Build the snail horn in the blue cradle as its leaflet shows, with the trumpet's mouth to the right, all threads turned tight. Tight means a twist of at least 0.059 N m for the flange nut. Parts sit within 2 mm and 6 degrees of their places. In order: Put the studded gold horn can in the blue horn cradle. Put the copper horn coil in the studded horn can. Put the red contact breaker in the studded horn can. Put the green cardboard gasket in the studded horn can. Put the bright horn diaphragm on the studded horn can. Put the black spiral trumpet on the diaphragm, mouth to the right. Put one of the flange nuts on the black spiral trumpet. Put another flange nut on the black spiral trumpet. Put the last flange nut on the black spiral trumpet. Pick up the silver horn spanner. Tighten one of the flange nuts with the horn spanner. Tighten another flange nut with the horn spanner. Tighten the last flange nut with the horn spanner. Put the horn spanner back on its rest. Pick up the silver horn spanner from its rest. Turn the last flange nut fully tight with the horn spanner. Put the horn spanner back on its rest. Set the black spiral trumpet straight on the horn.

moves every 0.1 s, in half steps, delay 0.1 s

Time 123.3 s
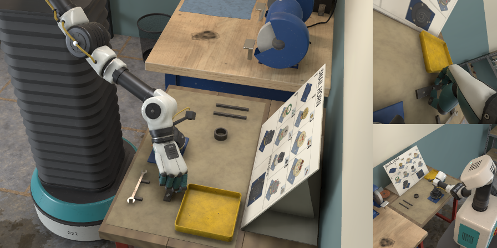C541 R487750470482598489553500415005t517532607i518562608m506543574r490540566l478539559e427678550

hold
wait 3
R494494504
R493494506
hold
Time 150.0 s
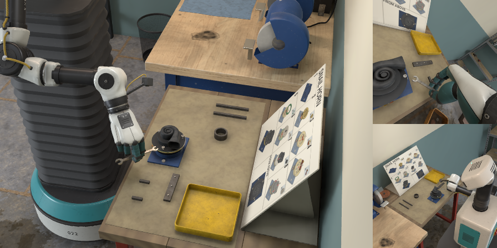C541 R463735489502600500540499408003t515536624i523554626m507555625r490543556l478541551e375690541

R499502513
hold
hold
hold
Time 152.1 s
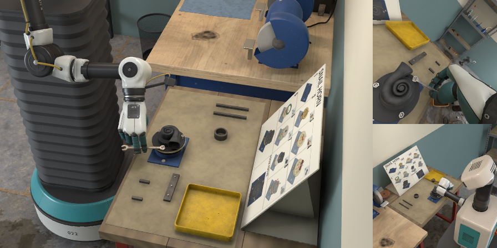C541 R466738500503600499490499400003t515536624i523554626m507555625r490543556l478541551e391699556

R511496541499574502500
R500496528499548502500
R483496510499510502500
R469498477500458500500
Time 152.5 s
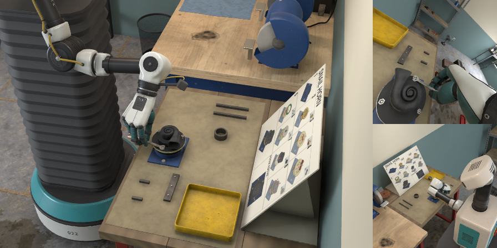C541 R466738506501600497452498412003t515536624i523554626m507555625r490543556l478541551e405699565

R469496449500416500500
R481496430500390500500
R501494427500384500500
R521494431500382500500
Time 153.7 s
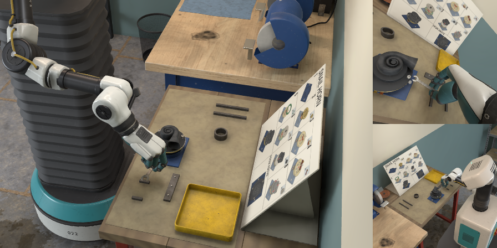C541 R477738480501600502596499470003t515536624i523554626m507555625r490543556l478541551e389681533

R544494503500430500500
R539494511501440498500
R522494509499464497500
hold
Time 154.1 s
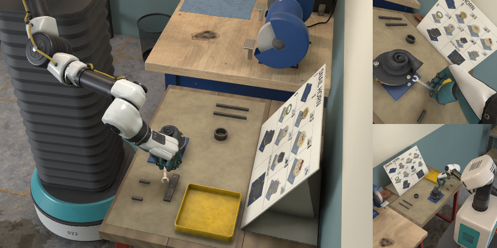C541 R484738481501600503600499505003t515536624i523554626m507555625r490543556l478541551e404677533

hold
hold
R497494503
hold
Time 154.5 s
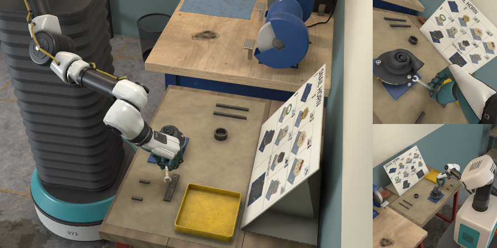C541 R484738481501600503600499508003t515536624i523554626m507555625r490543556l478541551e406675533

hold
R496494505500498500500
R494494509t500511496i499494498m499495498l500501500
R493494512
R491496516
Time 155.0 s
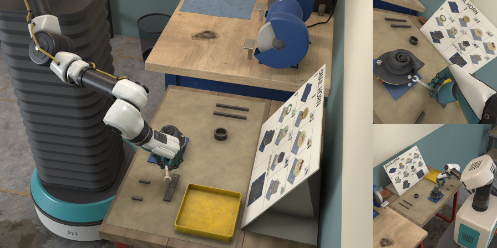C541 R484738481501600503600499509003t515536624i524554626m506555625r490543556l478541551e405676532

R489496517500504500500
R478496513501526503500
R467496506502552501500
R459496505500570500500
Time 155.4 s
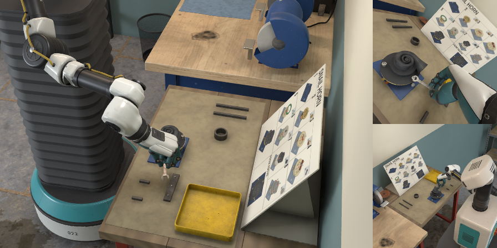C541 R482738483501600503600499504003t515536624i524554626m506555625r490543556l478542551e399678532

R459496511501574498500
R463496517500574500500
R465496523501574498500
R467498528500580500500
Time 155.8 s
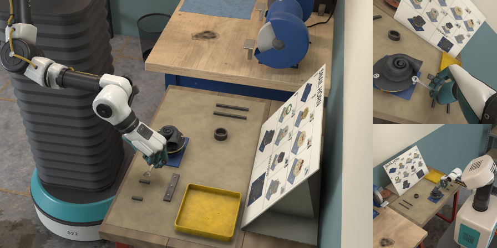C541 R475738484502600502591499459003t514536624i524554626m506555625r490543556l478542551e383683534

R467498534500586500500
R468498541500594500500
R472498549500600500500
R480498555502604501500
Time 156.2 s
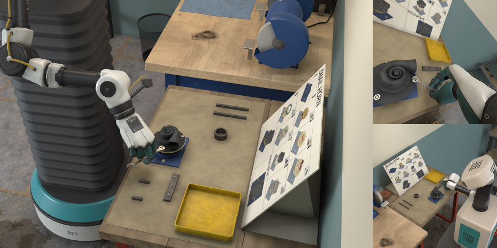C541 R468737490503600501557499418003t514536624i524554626m506555625r490543556l478542551e378690541

R489498558502606501500
R500498558501606503500
R507500559501602503500
R501498541501568503500
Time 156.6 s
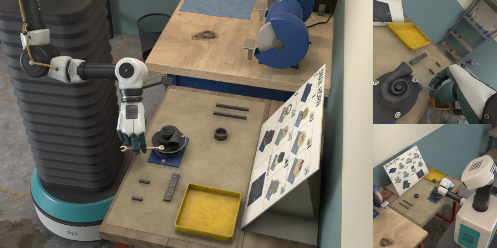C541 R465737501504600498484499401003t514536624i524554626m506555625r490543556l478542551e397700560

R486498518501524503500
R474498479501466503500
R475498449502420501500
R489496431502390501500
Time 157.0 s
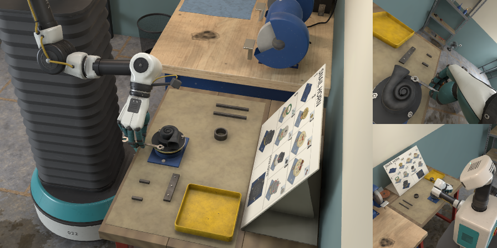C541 R464738503503600498470499405003t514536624i524554626m506555625r490543556l478542551e396700561

R509494430500384500500
R528494436500386500500
R538496444500394500500
R542494454501404498500
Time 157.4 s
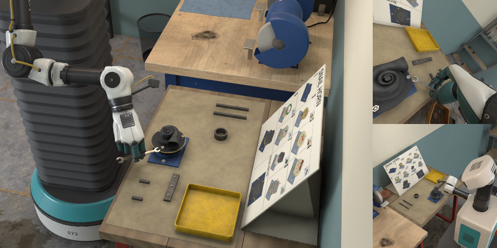C541 R464738490502600500540500408003t514536624i524554626m506555625r490543556l478542551e378692543

R544494466499416497500
R543494474499426497500
R543496479501430498500
R544494483501430498500
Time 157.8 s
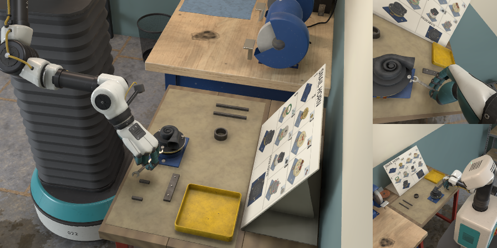C541 R472738483501600502583500445003t514536624i524554626m506555625r490543556l478542551e380684535

R545494490501430498500
R545494496499432497500
R540494503498438499500
R533494509498446499500
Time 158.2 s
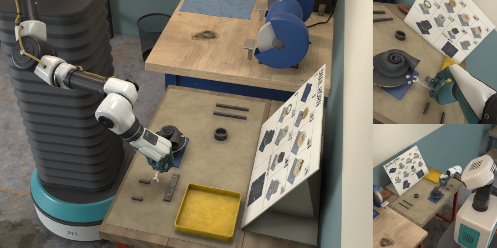C541 R480738480501600503599500487003t514536624i524554626m506555625r490543556l478542551e396679532

R527494513500452500500t502511497
R519494512500466500500
R509494510500482500500
hold
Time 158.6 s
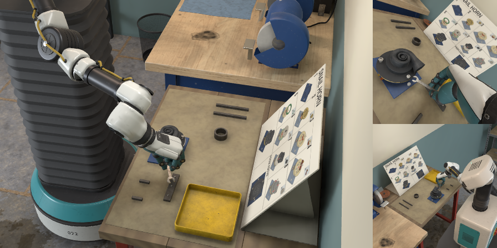C541 R486738481500600504598499518003t515536624i524554626m506555625r490543556l478542551e414670533

hold
R497494503498500499500
R497494503
R496494505
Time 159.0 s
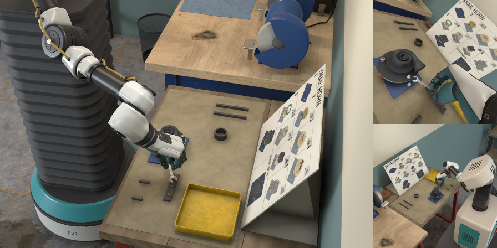C541 R486738481500600503598499520003t515536624i524554626m506555625r490543556l478542551e415670533

R492496510498504499500
R488496514499506497500
R485496520
R482494517499510497500
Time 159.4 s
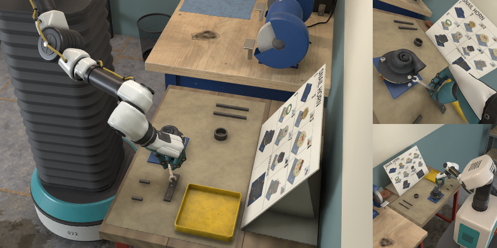C541 R485738482501600502598499518003t515536624i524554626m506555625r490543556l478542551e408674533

R477496510500532500500
R466496504500554500500
R460496503500568500500
R460496508501570498500
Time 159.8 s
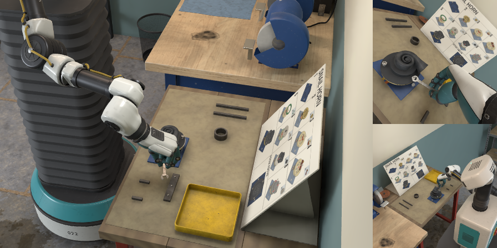C541 R482738483501600502600499500003t515536624i524554626m506555625r490543556l478542551e397679532

R462496513501570498500
R465496518501572498500
R467496523500574500500
R467498528500578500500
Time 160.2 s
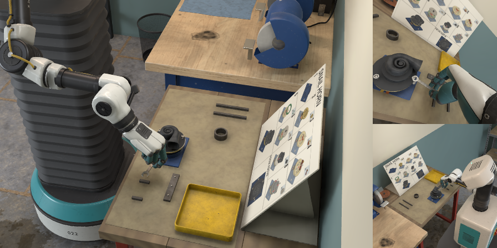C541 R474738485503600501590498456003t515536624i524554626m506555625r490543556l478542551e381684534

R467498534502586501500
R468498541502594501500
R472498547502598501500
R482498551500600500500
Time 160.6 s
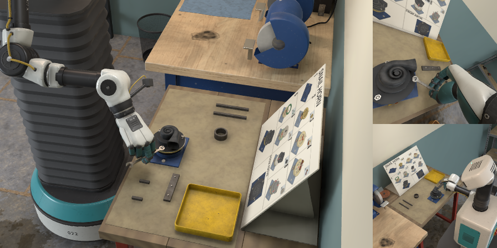C541 R468738490503600500554498416003t515536624i524554626m506555625r490543556l478542551e378691542

R489500554499600502500
R499500556501602503500
R507498557503602503500
R513498553501594503500
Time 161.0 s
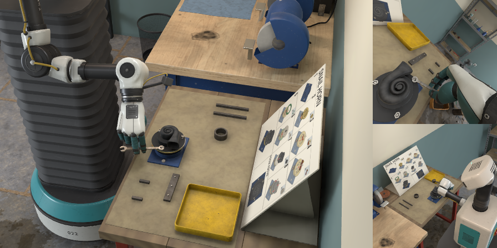C541 R465738500503600497492498400003t515536624i524554626m506555625r490543556l478542551e392700558

R502498538501560503500
R485498516501516503500
R470496479502460501500
R471496449502416501500
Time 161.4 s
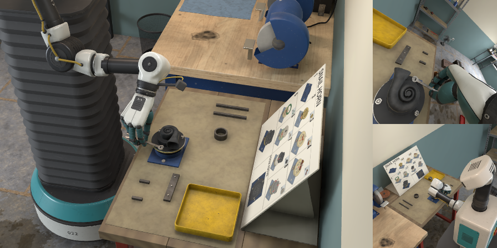C541 R465738506501600497453497412003t515536624i524554626m506555625r490543556l478542551e404700565

R485496431500390500500
R502496430500384500500
R521496431500382500500
R534494436500384500500
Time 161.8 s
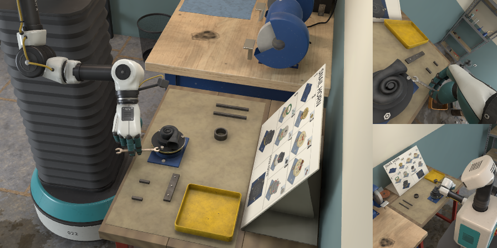C541 R462738495502600498511498401003t515536624i524554626m506555625r490543556l478542551e383697551

R542494448501396498500
R542494461499412497500
R542494470499420497500
R542494476499426497500
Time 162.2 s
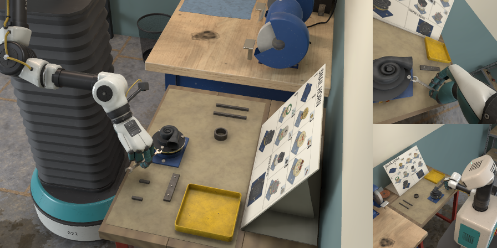C541 R469738485502600500571499430003t515536624i524554626m506555625r490543556l478542551e377686537

R544494481501430498500
R545496486501432498500
R545494495500430500500
R546494503500428500500
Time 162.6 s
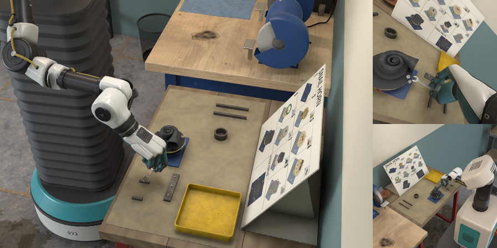C541 R477738480502600501595499470003t515536624i524554626m506555625r490543556l478542551e388681533

R539494511499440497500
R522494511499466497500
hold
hold
